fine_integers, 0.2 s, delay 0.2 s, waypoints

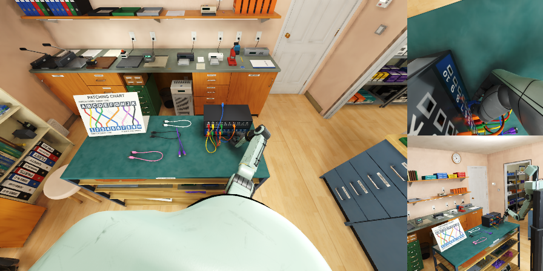R 712 178 918, 29 93 -24, -28 -15 -95, 0, tips 16 50 147, 21 74 150, 8 54 76, -14 52 68. Base. Head 30 52. Camera 91 35 1677, 54 31 -79, 50 -87 0
71178,17803,91770,-17467,4732,-544,0,1598,4994,14658,2100,7356,14978,836,5410,7587,-1374,5209,6775,0,0,0,5229,9071

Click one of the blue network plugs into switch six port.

72167,18198,91917,-17796,4305,450,0,2370,7825,13388,2702,4279,13665,828,5330,7640,-1371,5142,6796,32,1,14,5100,9071
